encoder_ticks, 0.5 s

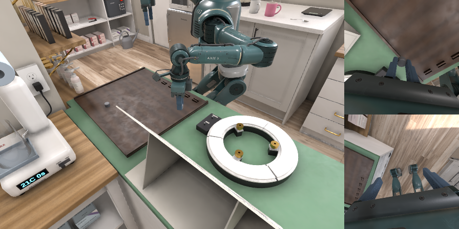R joints 120 18 -93 90 -61 97 -107, 416 -28 233, 0 0 -100, 0 -100 0, 110. L joints 88 123 -82 111 93 -95 -16, 189 581 76, 1 0 -100, -7 -100 0, 23. Torso joints 299. Base. Camera 130 1200 559, 11 -75 -65, -99 -11 -5
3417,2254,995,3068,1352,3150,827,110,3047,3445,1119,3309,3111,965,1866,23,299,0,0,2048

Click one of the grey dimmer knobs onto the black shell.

3415,2255,993,3070,1351,3148,827,110,3044,3525,1112,3267,3110,966,1897,0,301,0,0,2048
